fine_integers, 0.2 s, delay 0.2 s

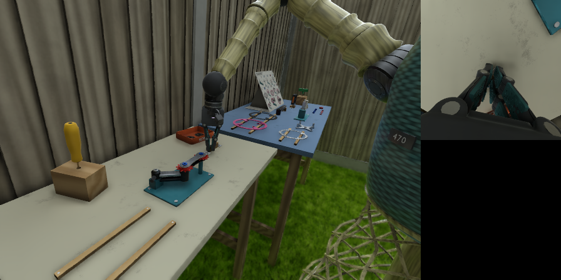R 587 -354 39, 0 -1 -100, 100 -1 0, 7. Camera 609 414 369, -2 -93 -38, -100 0 6
58669,-35414,3941,22271,22092,-59,700

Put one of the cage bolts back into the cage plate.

58667,-35240,7066,22491,21920,-52,40
